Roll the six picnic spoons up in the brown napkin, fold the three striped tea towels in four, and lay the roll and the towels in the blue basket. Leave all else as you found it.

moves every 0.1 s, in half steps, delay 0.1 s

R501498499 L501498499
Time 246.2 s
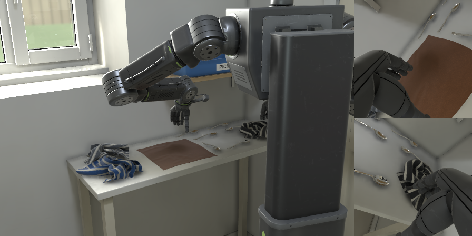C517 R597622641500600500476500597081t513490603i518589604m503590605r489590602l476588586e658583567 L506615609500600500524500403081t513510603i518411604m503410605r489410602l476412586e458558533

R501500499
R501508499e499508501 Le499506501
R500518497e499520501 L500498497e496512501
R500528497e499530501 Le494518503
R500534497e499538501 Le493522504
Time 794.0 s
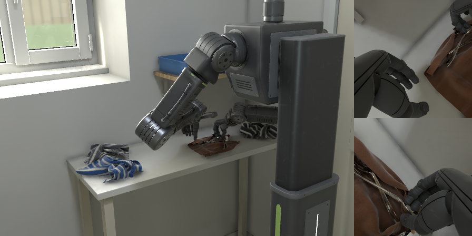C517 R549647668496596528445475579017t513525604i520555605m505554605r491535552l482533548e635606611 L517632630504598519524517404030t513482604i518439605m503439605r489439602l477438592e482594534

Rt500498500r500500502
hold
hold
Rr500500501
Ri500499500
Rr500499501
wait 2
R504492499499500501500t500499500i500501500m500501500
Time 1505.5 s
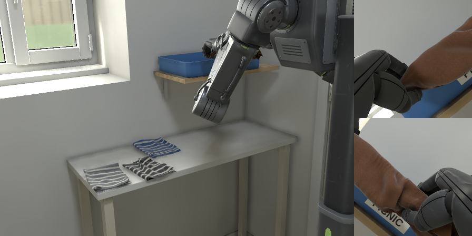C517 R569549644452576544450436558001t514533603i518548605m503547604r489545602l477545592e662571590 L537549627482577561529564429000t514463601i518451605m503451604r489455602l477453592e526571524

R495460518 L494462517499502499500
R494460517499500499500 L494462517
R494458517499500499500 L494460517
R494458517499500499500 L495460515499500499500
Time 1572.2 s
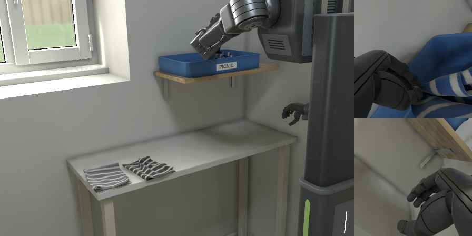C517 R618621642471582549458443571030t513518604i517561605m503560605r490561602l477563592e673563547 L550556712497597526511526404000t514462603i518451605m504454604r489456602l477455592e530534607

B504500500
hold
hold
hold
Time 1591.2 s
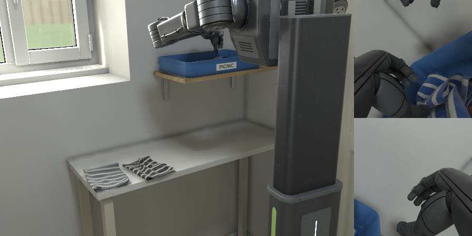C517 R577529698480574564478433571035t512516604i517563605m503563605r490563602l477565592e631567621 L550550696519591538459542419038t512486604i517435605m503435606r489435602l477434592e491523598

L508508503500504500500
L507508502
L506510500
L506510500
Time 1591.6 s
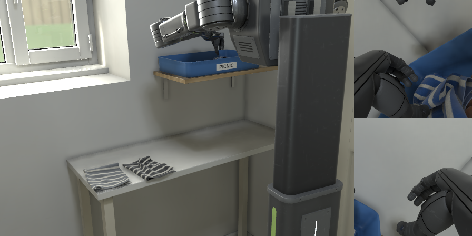C517 R577529698480574564478433571035t512516604i517563605m503563605r490563602l477565592e631567621 L552552697520591537458542420038t512486604i517435605m503435606r489435602l477434592e492524599

L506512500
L503512500
L501514499
L501512499
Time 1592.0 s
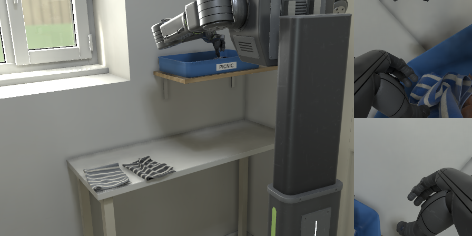C517 R577529698480574564478433571035t512516604i517563605m503563605r490563602l477565592e631567621 L552554697520591537458542420038t512486604i517435605m503435606r489435602l477434592e493525599

L501512499
L501512499
L501512499
L504512499
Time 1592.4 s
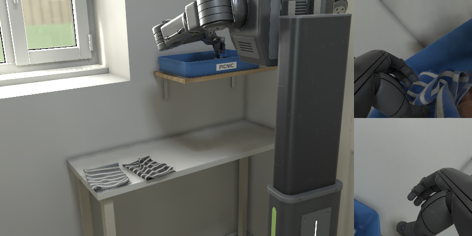C517 R577529698480574564478433571035t512516604i517563605m503563605r490563602l477565592e631567621 L553557698520591537458542420038t512486604i517435605m503435606r489435602l477434592e494526599

L504512499
L503514497
L503514497
L503512497
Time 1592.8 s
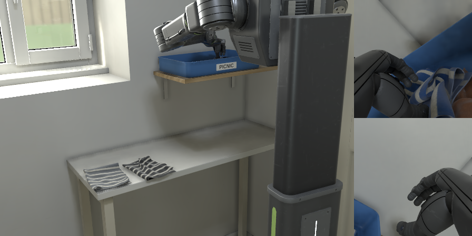C517 R577529698480574564478433571035t512516604i517563605m503563605r490563602l477565592e631567621 L553559698520591537458542420038t512486604i517435605m503435606r489435602l477434592e495527599

L501510499
L501506499
hold
hold
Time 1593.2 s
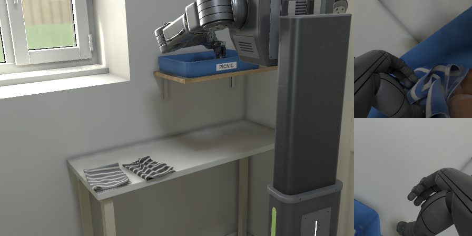C517 R577529698480574564478433571035t512516604i518563605m503563605r490563602l477565592e631567621 L554561699520591537458542420038t512486604i517435605m503435606r489435602l477434592e496528599

hold
Lt500499500i500501500m500501499r500504500l500503500
Lt501493499i500503499m500502499r500506500l500506500
Lt500499500i500501500m500501500r500503500l500502500
Lt501493500i500503500m500502500r500503500l500503499
Lt501488498i500506499m500504499r500502500
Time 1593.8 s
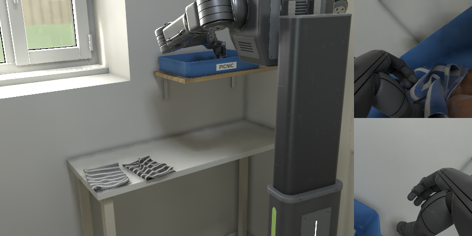C517 R577529698480574564478433571035t512516604i518563605m503563605r490563602l477565592e631567621 L554561699520591537458542420032t513482604i517437605m503437605r489440602l477438592e496528600

Lt501483496i500509498m500505499r500503500l500503500
Lt501486496i500509498m500506499r500504500l500503500
L499500496t501491497i500506499m500505499r500504500l500504500
Lt500495499i500505500m500505500r500504500l500504500
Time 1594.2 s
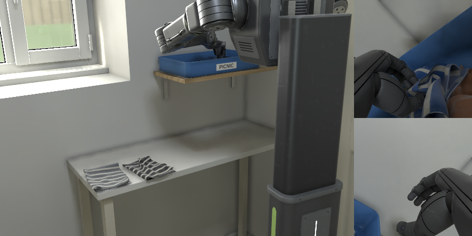C517 R577529698480574564478433571035t512516604i517563605m503563605r490563602l477565592e631567621 L554561699520591537458542420011t514468601i517446603m503442604r489443602l477441592e496528600

L500502497r500503500l500504500
Lt500497500i500504500m500503500r500503500l500504500
Lt500496499i500505499m500503500r500503500l500504500
Lt500495499i500505499m500504500r500504500
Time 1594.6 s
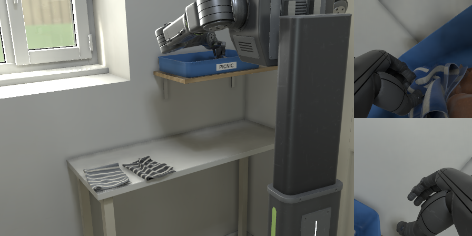C517 R577529698480574564478433571035t512516604i517563605m503563605r490563602l477565592e631567621 L554562699520591537458542420004t514464600i518449604m503447604r489447602l477446592e496528600

Lt500494498i500506498l500503500
L502500496m500503499r500503500
Lt500493498i499507498m500503499l500502500
Lr500502500
L500500497m500503499l500501500
Lt500492497i500508498m500503499r500502500l500502500
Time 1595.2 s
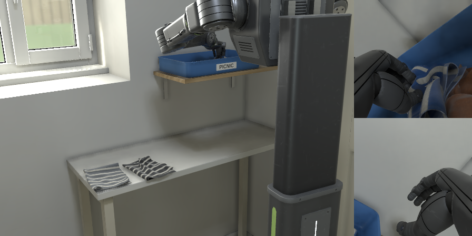C517 R577529698480574564478433571035t512516604i517563605m503563605r490563602l477565592e631567621 L554562699520591537458542420001t514464602i517449604m503450604r489453602l476451592e497529600

L500500497m500504499
hold
Lt500491496i500509497r500501500
Lm501504499l500501500
Lr500501500
hold
Lt500490496
Li499509497
Lm500504498
hold
Lr500501500
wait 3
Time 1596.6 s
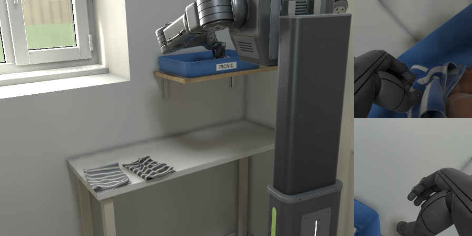C517 R577529698480574564478433571035t512516604i517563605m503563605r490563602l477565592e631567621 L554562699520591537458542420001t514464602i517450605m504451605r489456602l476453592e497529600

L497494494
L493486493
L490482493499502501500e490480501
L489480491
L489480491499502501500
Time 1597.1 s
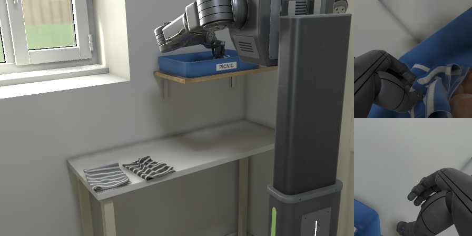C517 R577529698480574564478433571035t512516604i518563605m503563605r490563602l477565592e631567621 L553560699520591537457542420001t514464602i517450605m504451605r489456602l476453592e496528599

L489480491499502501500
L490480493499502501500
L490480493497502503500
L490480493
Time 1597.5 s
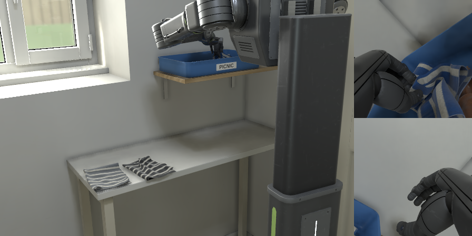C517 R577529698480574564478433571035t512516604i518563605m503563605r490563602l477565592e631567621 L551557698519591536456541420001t514464602i517450605m504451605r489456602l476453592e494525599

L489480491
L489480491497502500500
L489480491
L490480493497502500500
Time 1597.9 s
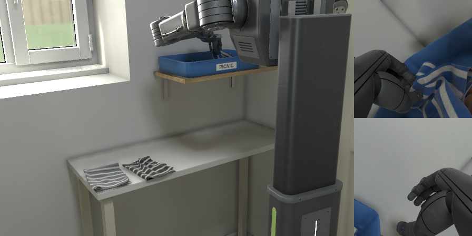C517 R577529698480574564478433571035t512516604i518563605m503563605r490563602l477565592e631567621 L549554697519592534455539420001t514464602i517450605m504451605r489456602l476453592e492522599

L490482493499502501500
L495486494
hold
hold
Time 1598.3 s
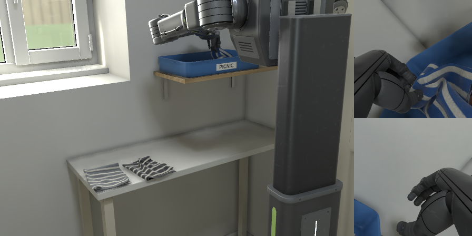C517 R577529698480574564478433571035t512516604i517563605m503563605r490563602l477565592e631567621 L548551696519593533454538420001t514464602i517450605m504451605r489456602l476453592e491521599

hold
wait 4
L492496494499504501500
L483494494499506501500
L476492492497508503500
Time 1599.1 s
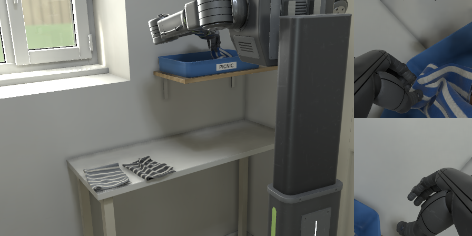C517 R577529698480574564478433571035t512516604i518563605m503563605r490563602l477565592e631567621 L547551696519593532453537420001t514464602i517450605m504451605r489456602l476453592e491520599

L475492491497510503500
L475492491497510503500
L476492492497512503500
L478492491497510503500
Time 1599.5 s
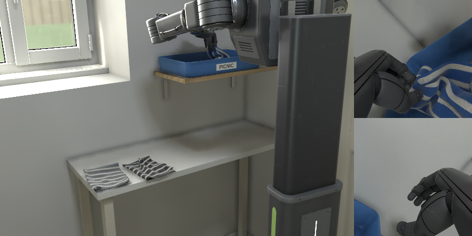C517 R577529698480574564478433571035t512516604i518563605m503563605r490563602l477565592e631567621 L543550695519594529448535422001t514464602i517450605m504451605r489456602l476453592e489520598

L478492491499510501500
L476494492497510503500
L476492492497510503500
L476492492497510503500
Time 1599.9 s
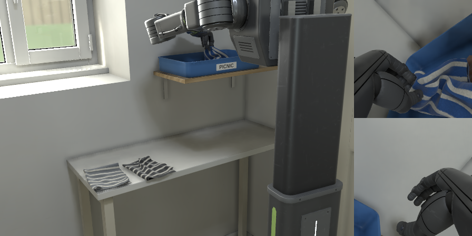C517 R577529698480574564478433571035t512516604i518563605m503563605r490563602l477565592e631567621 L539549694520594527442533425001t514464602i517450605m504451605r489456602l476453592e488520597

L478492491497510503500
L478492491499510501500
L476492492497512503500
L476492492497510503500
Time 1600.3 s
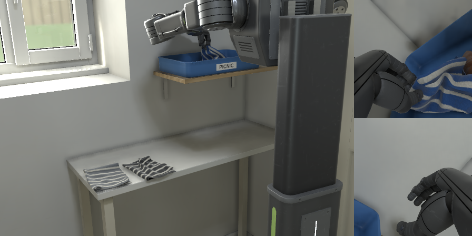C517 R577529698480574564478433571035t512516604i517563605m503563605r490563602l477565592e631567621 L535548693520595524437531428001t514464602i517450605m504451605r489456602l476453592e487520597

L476492492497510503500
L478492491499510501500
L478492491499512501500
L478492491497512503500
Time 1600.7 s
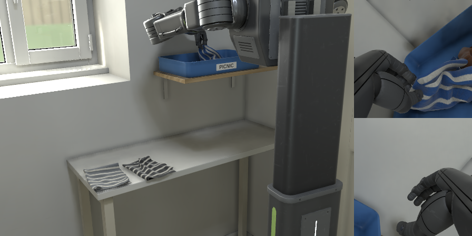C517 R577529698480574564478433571035t512516604i518563605m503563605r490563602l477565592e631567621 L531547692520596521433529432001t514464602i517450605m504451605r489456602l476453592e487519597

L479492492497510503500
L485492492
Le501490504
hold
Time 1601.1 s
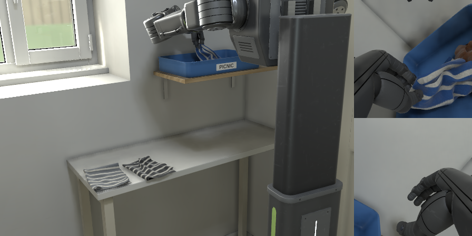C517 R577529698480574564478433571035t512516604i518563605m503563605r490563602l477565592e631567621 L527546692520596519429528436001t514464602i517450605m504451605r489456602l476453592e488518597

hold
hold
L500500497
L496502496
L492504494501502499500
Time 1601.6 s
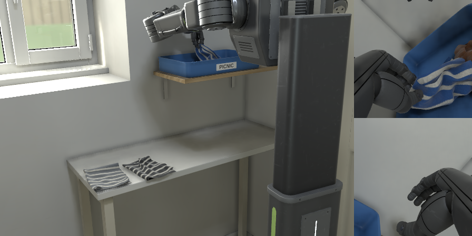C517 R577529698480574564478433571035t512516604i518563605m503563605r490563602l477565592e631567621 L527546691520596519429527436001t514464602i517450605m504451605r489456602l476453592e487517597

L490506493
L487506493503502497500
L487506493502502496500
L487506493
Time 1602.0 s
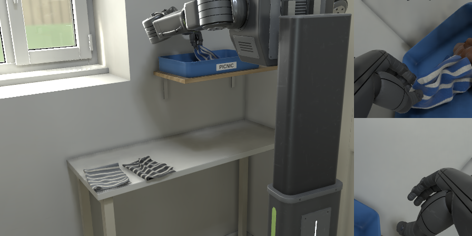C517 R577529698480574564478433571035t512516604i518563605m503563605r490563602l477565592e631567621 L525547691521596519428529437001t514464602i517450605m504451605r489456602l476453592e487518596

L489506491501502499500
L489506491501502499500
L489506491503502497500
L489506491503502497500
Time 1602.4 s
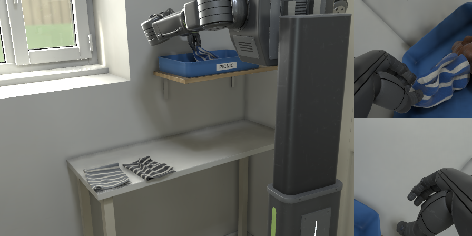C517 R577529698480574564478433571035t512516604i518563605m503563605r490563602l477565592e631567621 L523549690523595520428530438001t514464602i517450605m504451605r489456602l476453592e486520595

L489506491503502497500
L487506493
L487506493501502499500
L489506494501502499500
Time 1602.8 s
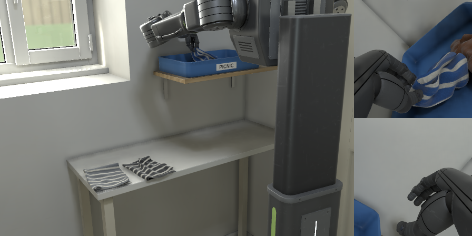C517 R577528698480574564478433571035t512516604i517563605m503563605r490563602l477565592e631567621 L521550689525595521428532439001t514464602i517450605m504451605r489456602l476453592e485522594

L490506493503502497500
L490506493502502496500
L489506491
L489506491501502499500
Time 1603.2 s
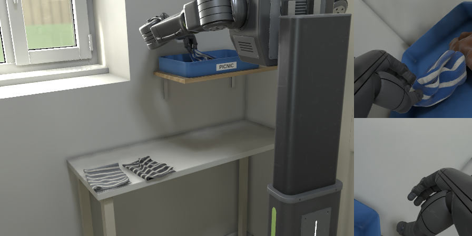C517 R577529698480574564478433571035t512516604i517563605m503563605r490563602l477565592e631567621 L519551689527594522428534440001t514464602i517450605m504451605r489456602l476453592e484523593

L489506491501502499500
L490506493503502497500
L490506493503502497500
L489508494503502497500
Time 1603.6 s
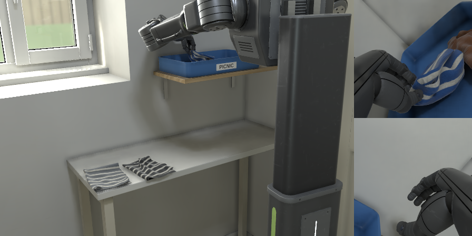C517 R577528698480574564478433571035t512516604i517563605m503563605r490563602l477565592e631567621 L517553688528593522427536441001t514464602i517450605m504451605r489456602l476453592e484524592

L487508493
L489508491501502499500
L490508493501502499500
L492508494501502499500
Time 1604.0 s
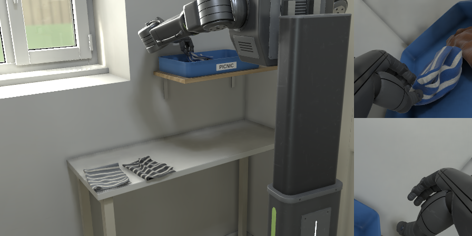C517 R577529698480574564478433571035t512516604i517563605m503563605r490563602l477565592e631567621 L515554687529593523427537443001t514464602i517450605m504451605r489456602l476453592e483526592

L495510494501502499500
L495510494501502499500
L495512494
L495510494501500499500
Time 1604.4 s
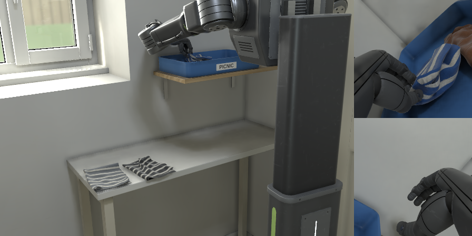C517 R577529698480574564478433571035t512516604i518563605m503563605r490563602l477565592e631567621 L514556687531592523427538444001t514464602i517450605m504451605r489456602l476453592e483527591

L495510494501500499500
L493510493501502499500
L493512493501502499500
L495512494501502499500
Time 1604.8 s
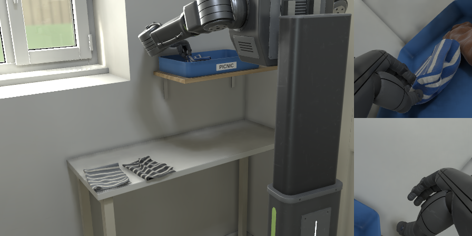C517 R577528698480574564478433571035t512516604i518563605m503563605r490563602l477565592e631567621 L513558686532592524427540445001t514464602i517450605m504451605r489456602l476453592e483528591

L495512494
L495510494501500499500
L495510494501500499500
L495510494501502499500
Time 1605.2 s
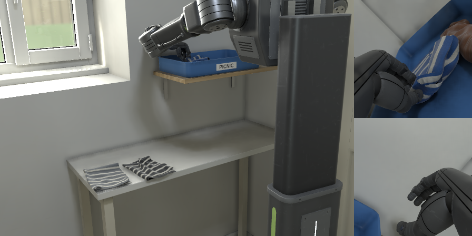C517 R577529698480574564478433571035t512516604i517563605m503563605r490563602l477565592e631567621 L512561686532591524427541445001t514464602i517450605m504451605r489456602l476453592e484529591

L495510494501502499500
L495512494
L495512494501500499500
L495510494501502499500
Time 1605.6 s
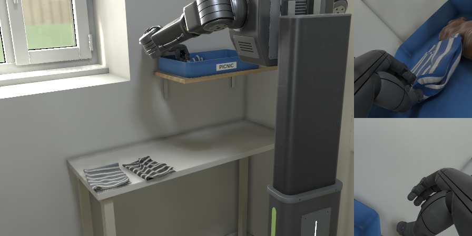C517 R577528698480574564478433571035t512516604i518563605m503563605r490563602l477565592e631567621 L510563685533591525427542446001t514464602i517450605m504451605r489456602l476453592e484530591

hold
hold
hold
hold
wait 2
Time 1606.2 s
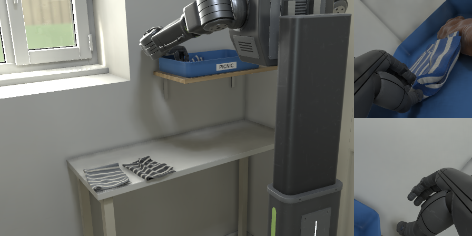C517 R577528698480574564478433571035t512516604i518563605m503563605r490563602l477565592e631567621 L510564685534591525426542447001t514464602i517450605m504451605r489456602l476453592e485531591

hold
L502498496
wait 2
Lt500491496r500499500
Lt499497499i500505498m500501499r500496500l500497500
Lt499507502i500499500m500496501r500493500l500493500
Lt498512502i500495500m500494500r500493500l500493500
Lt498512502m500495501r500492500l500493500
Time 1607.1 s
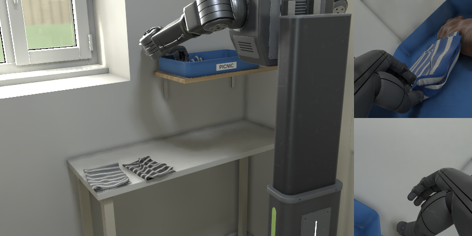C517 R577528698480574564478433571035t512516604i518563605m503563605r490563602l477565592e631567621 L510564685534591525426542447005t514467603i517450605m504449605r489451602l476449592e485531591

Lt499508501m500497500r500495500
Lt500503500
hold
Lt500503500i500497500m500497500r500496500l501496500
hold
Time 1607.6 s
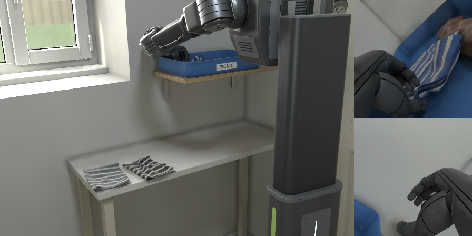C517 R577528698480574564478433571035t512516604i518563605m503563605r490563602l477565592e631567621 L510564685534591525426542447019t513477604i517445605m504445605r489445602l476443592e485531591

hold
Ll500499500
Lt500504500i500496500m500496500r500497500l500496500
hold
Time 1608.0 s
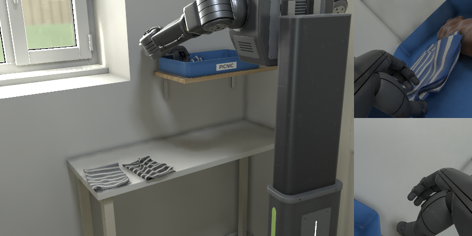C517 R577528698480574564478433571035t512516604i518563605m503563605r490563602l477565592e631567621 L510564685534591525426542447025t512479604i517442605m504442605r489441602l477440592e485531591

hold
hold
Lt500504500i500497500m500496500r500496500l500497500
Lm500497500
hold
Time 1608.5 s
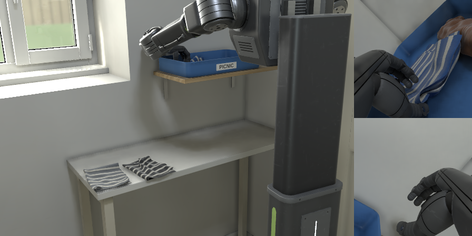C517 R577528698480574564478433571035t512516604i518563605m503563605r490563602l477565592e631567621 L510564685534591525426542447035t512484604i517437605m503437605r489437602l477435592e485531591

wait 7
L502492496
L500488494
L497486494499498501500
L497486494
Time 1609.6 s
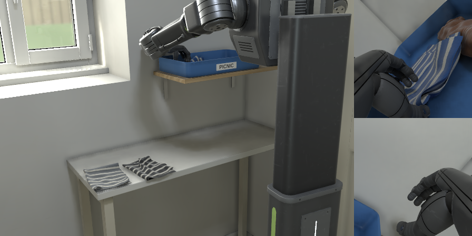C517 R577529698480574564478433571035t512516604i518563605m503563605r490563602l477565592e631567621 L510563685534591525426542447038t512486604i517436605m503436605r489435602l477434592e484531590

L497486494
L497484494499500501500
L497484494498500504500
L497482494
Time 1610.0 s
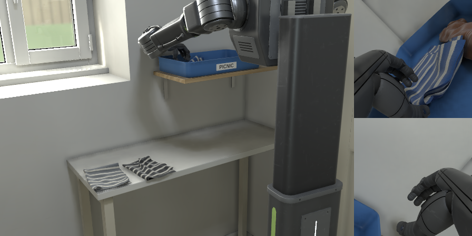C517 R577528698480574564478433571035t512516604i518563605m503563605r490563602l477565592e631567621 L509561685533591524427541446038t512486604i517436605m503436605r489435602l477434592e483530590

L499480493497498503500
L500476492497496503500e487484495
L503472492496492504500e483480494
L505470490497488506500
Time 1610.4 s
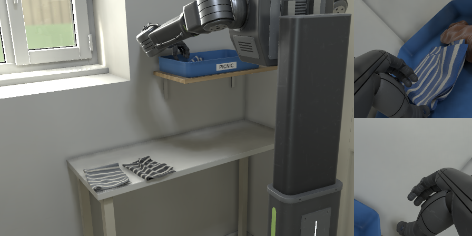C517 R577529698480574564478433571035t512516604i518563605m503563605r490563602l477565592e631567621 L509558684531592523426539445038t512486604i517436605m503436605r489435602l477434592e482528589

L506468489496488507500
L506466489496488507500
L507466487494488505500
L507468487494486505500
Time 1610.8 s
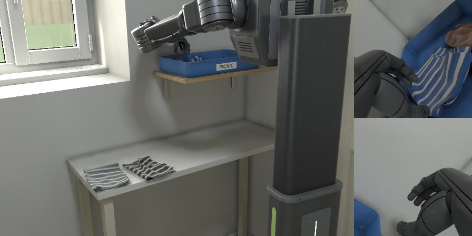C517 R577528698480574564478433571035t512516604i518563605m503563605r490563602l477565592e631567621 L509553683526594523429534439038t512486604i517436605m503436605r489435602l477434592e477525587

L510470485496480504500
L513474479496474504500
L516476476497470503500
L519478474497470503500
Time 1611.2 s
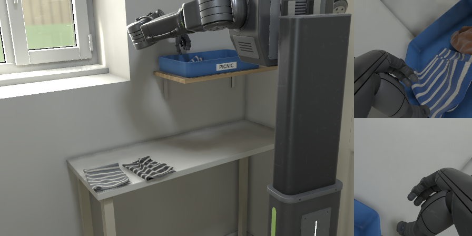C517 R577529698480574564478433571035t512516604i518563605m503563605r490563602l477565592e631567621 L510548681521595522435530430038t512486604i517436605m503436605r489435602l477434592e473521583

L521478472496470501500e477470478
L521478472496468501500e479468481
L522480474497468500500e483470485
L522480474497468500500
